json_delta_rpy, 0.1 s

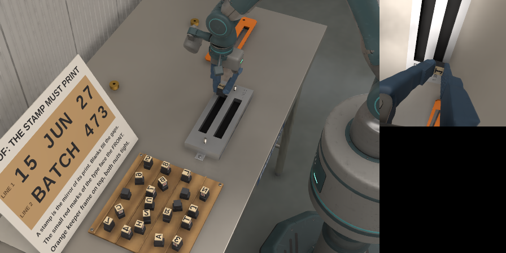R 464 -172 60, 1 -1 -100, 94 -33 1, 17. Base. Camera 446 913 1129, 6 -65 -76, -100 -10 0

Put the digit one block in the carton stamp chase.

{"arm": {"position": {"x": -0.7, "y": 0.4, "z": -2.3}, "rotation": {"roll": 0.0, "pitch": 0.6, "yaw": 0.0}, "grip": 0.13}}
